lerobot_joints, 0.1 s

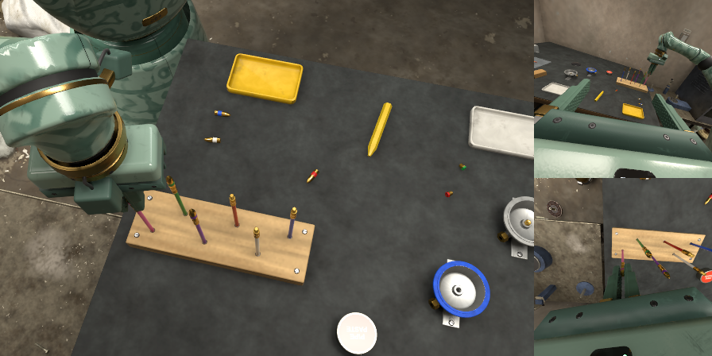R joints 149 36 -114 79 157 -116 109, 620 -245 139, 1 0 -100, 54 84 1, 7. L joints -48 72 101 141 141 -35 173, 455 259 240, 67 -74 -10, -74 -67 6, 110. Torso joints 104. Camera 861 -238 627, -32 24 -92, 60 80 0
{"right_j1.pos": 149.2, "right_j2.pos": 35.9, "right_j3.pos": -114.0, "right_j4.pos": 79.4, "right_j5.pos": 157.0, "right_j6.pos": -115.7, "right_j7.pos": 109.5, "right_grip.pos": 6, "left_j1.pos": -48.1, "left_j2.pos": 72.4, "left_j3.pos": 101.0, "left_j4.pos": 141.1, "left_j5.pos": 141.0, "left_j6.pos": -35.4, "left_j7.pos": 172.7, "left_grip.pos": 100, "t1.pos": 103.6}

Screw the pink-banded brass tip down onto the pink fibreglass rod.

{"right_j1.pos": 151.2, "right_j2.pos": 35.5, "right_j3.pos": -117.5, "right_j4.pos": 80.2, "right_j5.pos": 157.3, "right_j6.pos": -113.0, "right_j7.pos": 138.3, "right_grip.pos": 4, "left_j1.pos": -48.1, "left_j2.pos": 72.3, "left_j3.pos": 100.9, "left_j4.pos": 141.1, "left_j5.pos": 141.0, "left_j6.pos": -35.3, "left_j7.pos": 172.6, "left_grip.pos": 100, "t1.pos": 104.2}
